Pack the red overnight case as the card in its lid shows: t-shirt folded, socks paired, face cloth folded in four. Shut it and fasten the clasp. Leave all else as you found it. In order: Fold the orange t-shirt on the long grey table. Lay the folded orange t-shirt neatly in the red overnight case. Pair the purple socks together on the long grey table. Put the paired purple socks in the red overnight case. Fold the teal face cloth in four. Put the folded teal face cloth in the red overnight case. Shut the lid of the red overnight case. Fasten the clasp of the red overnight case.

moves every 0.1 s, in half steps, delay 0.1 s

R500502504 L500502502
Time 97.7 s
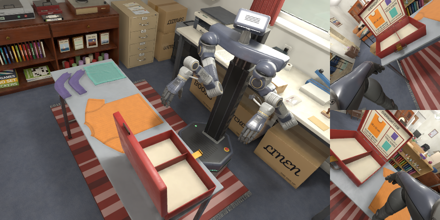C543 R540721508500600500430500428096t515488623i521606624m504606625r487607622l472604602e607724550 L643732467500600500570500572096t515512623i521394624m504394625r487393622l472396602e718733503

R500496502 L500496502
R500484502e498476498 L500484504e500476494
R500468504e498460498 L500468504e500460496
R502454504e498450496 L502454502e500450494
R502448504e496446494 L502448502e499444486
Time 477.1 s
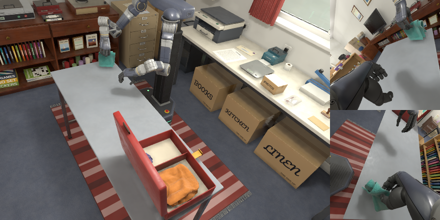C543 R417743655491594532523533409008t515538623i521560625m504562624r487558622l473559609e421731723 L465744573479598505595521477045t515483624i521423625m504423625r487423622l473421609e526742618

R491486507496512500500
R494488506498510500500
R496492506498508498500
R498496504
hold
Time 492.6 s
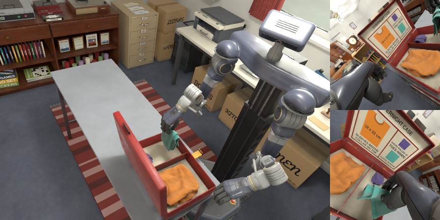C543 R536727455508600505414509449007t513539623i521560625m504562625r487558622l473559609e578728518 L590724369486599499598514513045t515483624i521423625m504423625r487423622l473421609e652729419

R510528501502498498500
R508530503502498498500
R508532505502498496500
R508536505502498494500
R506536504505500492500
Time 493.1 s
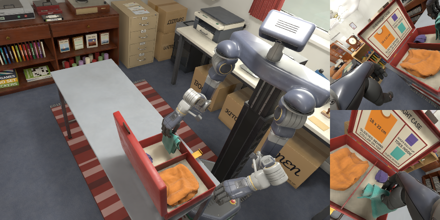C543 R538735455511599507416513448007t513539623i521560625m504562625r487558622l473559609e586729519 L590724369486599499598514513045t515483624i521423625m504423625r487423622l473421609e652729419

R510534507507500490500
R513530509507500490500
R519526513505500490500
R525522518505500490500t503509497
R519520513507500490500
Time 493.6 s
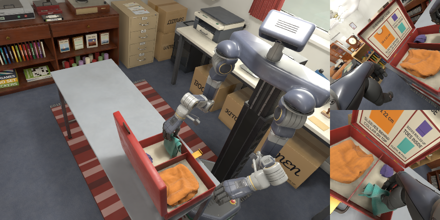C543 R543743458520597512417524449007t513538623i521560624m504562624r487558622l473559609e591730519 L590724369486599499598514513045t515483624i521423625m504423625r487423622l473421609e652729419

R510522507505500492500
R502522502502500494500
R500520502502500496500
R500518502
R500516502502502498500
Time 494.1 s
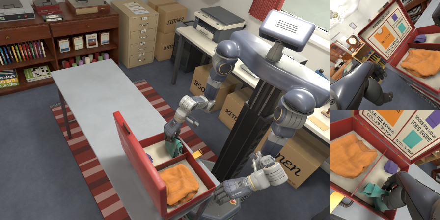C543 R544748459525596516419529450007t513538623i521560624m504562624r487558622l473559609e592730519 L590724369486599499598514513045t515483624i521423625m504423625r487423622l473421609e652729419

R500514500
R498512500
hold
R502504502
hold
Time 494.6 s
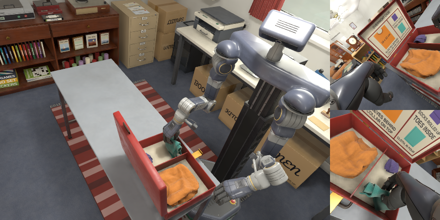C543 R543750459526595516419531450007t513538623i521560624m504562624r487558622l473559609e593730519 L590724369486599499598514513045t515483624i521423625m504423625r487423622l473421609e652729419

hold
hold
hold
hold
hold
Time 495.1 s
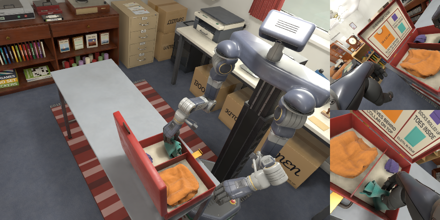C543 R544750459526595516419530450007t513538623i521560624m504562624r487558622l473559609e593730519 L590724369486599499598514513045t515483624i521423625m504423625r487423622l473421609e652729419

hold
hold
R498504500
R496508498
R494510498
R492510497
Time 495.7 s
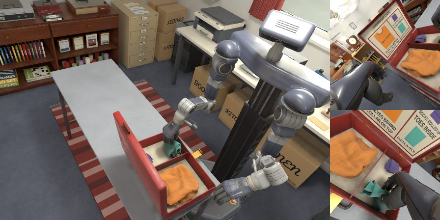C543 R543751458526595516419531450007t513538623i521560624m504562624r487558622l473559609e592730519 L590724369486599499598514513045t515483624i521423625m504423625r487423622l473421609e652729419

R492510497
R490512495
R488516495
R488518495
R486520493
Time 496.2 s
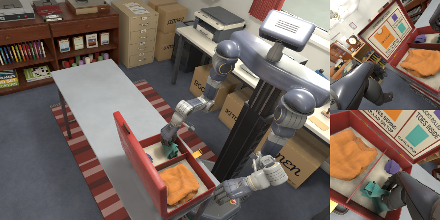C543 R540754457526595516419531450007t513538623i521560624m504562624r487558622l473559609e590730519 L590724369486599499598514513045t515483624i521423625m504423625r487423622l473421609e652729419

R485522491
R483522491498500502500
R483524491
R483524491498500504500
R483524491
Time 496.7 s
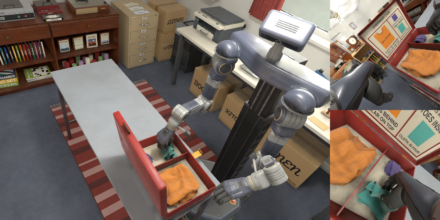C543 R535760454525595516419530450007t513538623i521560624m504562624r487558622l473559609e587729519 L590724369486599499598514513045t515483624i521423625m504423625r487423622l473421609e652729419

R485524491498500504500
R485522491498500504500
R486522493498500504500
R488520493498500504500
R490516495498500504500
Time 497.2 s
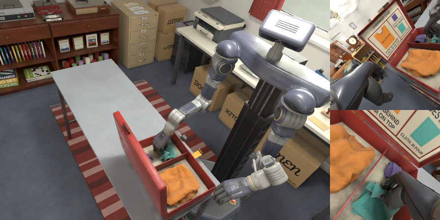C543 R530766451522597514418526449007t513539623i521560624m504562624r487557622l473559609e586729519 L590724369486599499598514513045t515483624i521423625m504423625r487423622l473421609e652729419

R492514495498500504500
R494512498
R496512498498500502500
R494510498
R496508500498500502500
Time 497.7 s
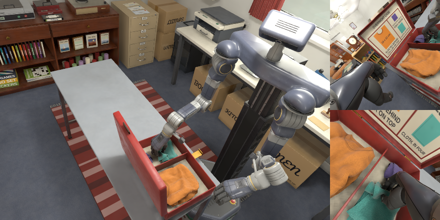C543 R528769449520597512417523449007t513539623i521560624m504562625r487557622l473559609e585729519 L590724369486599499598514513045t515483624i521423625m504423625r487423622l473421609e652729419

hold
hold
hold
R498504498
R494504496
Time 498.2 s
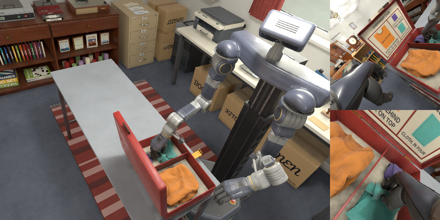C543 R528770449519597512417522449007t513539623i521560625m504562625r487557622l473559609e585729519 L590724369486599499598514513045t515483624i521423625m504423625r487423622l473421609e652729419

R494502494500500502500
R496502496498500504500
R500502498498500506500t503505499i500496499m500498500r500501500l500502500
R500500500498500506500t502496501i500502500m500501500r500505500l500506500
R500500500496500506500t502490502i500505501m500503501r500508500l500508500
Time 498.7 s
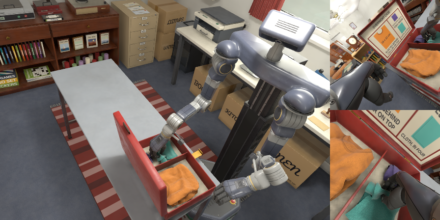C543 R526770448516598510416519448009t513538623i521561625m504563625r487559622l473561609e585729518 L590724369486599499598514513045t515483624i521423625m504423625r487423622l473421609e652729419

R498500500495500508500t502490501m500503500l500507500
R498498500493500510500t501489501i500506500m500504500r500506500l500506500
R500494500493500512500t500494500i500503500l500503500
R500492500493500512500i500503500m500503500r500503500l500503500
R496488500493500512500t500498500i500502500m500503500r500503500l500503500
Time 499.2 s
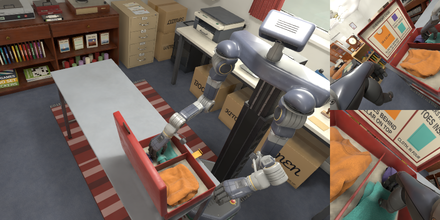C543 R526768447507600505415509448027t515525624i521567625m504568625r487568622l473570609e592730519 L590724369486599499598514513045t515483624i521423625m504423625r487423622l473421609e652729419

R494486498493500512500m500502500
R492484495493500512500
R490482495493500512500
R490478495491500511500
R492474495493500510500
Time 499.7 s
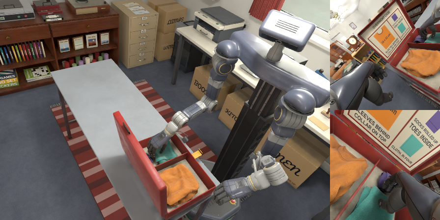C543 R523763445496600498415496447030t515524624i521569625m504569625r487570622l473572609e596730519 L590724369486599499598514513045t515483624i521423625m504423625r487423622l473421609e652729419

R492468495495500510500
R496458498495500508500
R500450500
R502444504498500504500
R502442506498500504500
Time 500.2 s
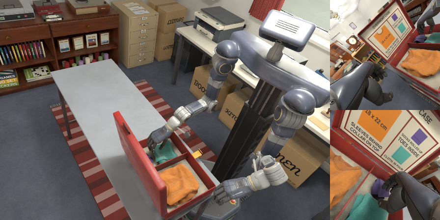C543 R521750444490599494416489448030t515524624i521569625m504569625r487570622l473572609e594730519 L590724369486599499598514513045t515483624i521423625m504423625r487423622l473421609e652729419

R501446508498500504500
R503452508498500504500
R504472506
hold
hold
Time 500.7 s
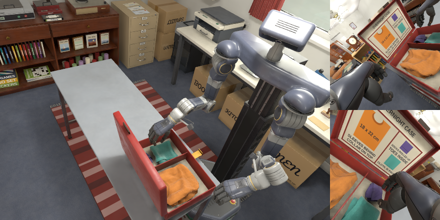C543 R521740446488599493416486448030t515524624i521569625m504569625r487570622l473572609e592730519 L590724369486599499598514513045t515483624i521423625m504423625r487423622l473421609e652729419

hold
B495500500
B483500500
B468499500
B458499500
B456499500
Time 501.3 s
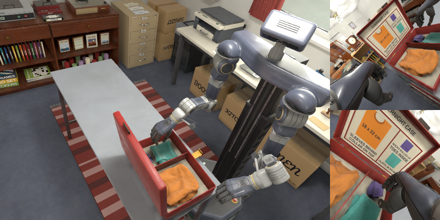C543 R528741450488599493416487448030t515524624i521569625m504569625r487570622l473572609e602730526 L597725374486599499598514513045t515483624i521423625m504423625r487423622l473421609e662729426

B465500500
B482500500
hold
hold
hold
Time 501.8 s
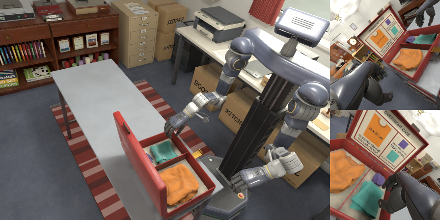C543 R540740458488599493416486448030t515524624i521569625m504569625r487570622l473572609e609730531 L609724382486599499598514513045t515483624i521423625m504423625r487423622l473421609e670729431

hold
hold
hold
hold
hold
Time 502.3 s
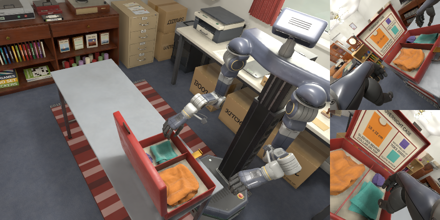C543 R540740458488599493416486448030t515524624i521569625m504569625r487570622l473572609e610730531 L609724382486599498598514513045t515483624i521423625m504423625r487423622l473421609e670729431

hold
hold
R504494504e494494500 L504494502e498492494
R504480502e494478500 L504480502e498478494
R502464502e492464499 L502464502e499464492
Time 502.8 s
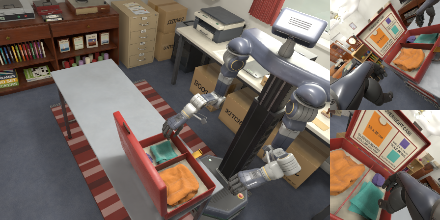C543 R539739457488599493416486448030t515524624i521569625m504569625r487570622l473572609e609728531 L608723381486599499598514513045t515483624i521423625m504423625r487423622l473421609e670727431

R500454502e488458499 L500454502e499458488
R500452502e486458499 L500452502e499456484
R500456502e490458497 L502456502e499458488
R502468502e498460500 L502468502e500460500
R502484502e504468500 L502484502e500470506
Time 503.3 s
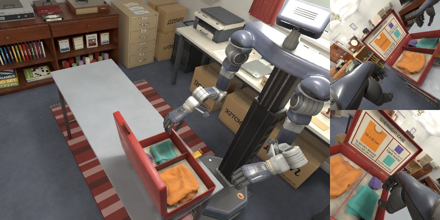C543 R539726457488599493416486448030t515524624i521569625m504569625r487570622l473572609e609716531 L608711381486599499598514513045t515483624i521423625m504423625r487423622l473421609e670716430

hold
hold
R502502500
hold
hold
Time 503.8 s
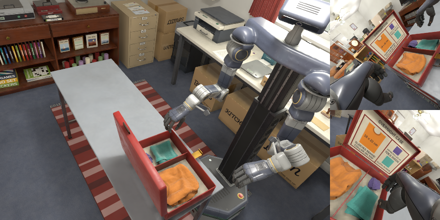C543 R539725457488599493416486448030t515524624i521569625m504569625r487570622l473572609e610715531 L608710381486599499598514513045t515483624i521423625m504423625r487423622l473421609e670714431

R500494500
R496484498
R492476495
R492472495
R490468493
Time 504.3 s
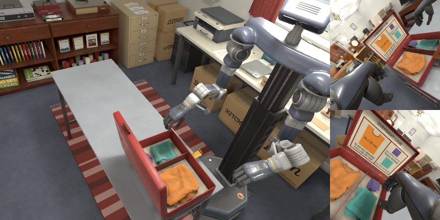C543 R538721456488599493416486448030t515524624i521569625m504569625r487570622l473572609e603714530 L608709381486599499598514513045t515483624i521423625m504423625r487423622l473421609e670714431

R489464491
R485460489
R483456487
R477450484
R473444480
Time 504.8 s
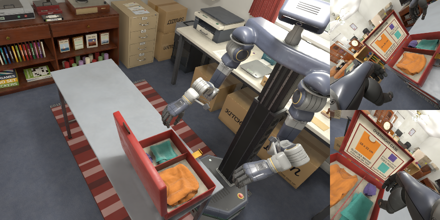C543 R534710453488599493416486448030t515524624i521569625m504569625r487570622l473572609e587710526 L608709381486599499598514513045t515483624i521423625m504423625r487423622l473421609e670714431

R470440476
R466438473
R460434469500500496500e411440459
R454428467502500494500
R449426462504500494500
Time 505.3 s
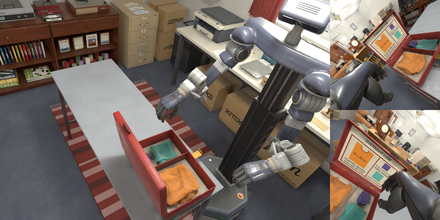C543 R524692445490599494415488448030t515524624i521569625m504569625r487570622l473572609e565697515 L608709381486599499598514513045t515483624i521423625m504423625r487423622l473421609e670714431

R445430458502500494500
R441440456502500496500
R439454455502500496500
R439470455502500496500
R437484455502500496500
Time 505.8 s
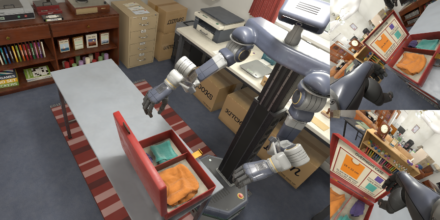C543 R508676432496600497415495448030t515524624i521569625m504569625r487570622l473572609e552677502 L608709381486599499598514513045t515483624i521423625m504423625r487423622l473421609e670714431

R437492457502502496500
R441496460502502496500
R445500462502500496500
R450502466
R456504473502500500500
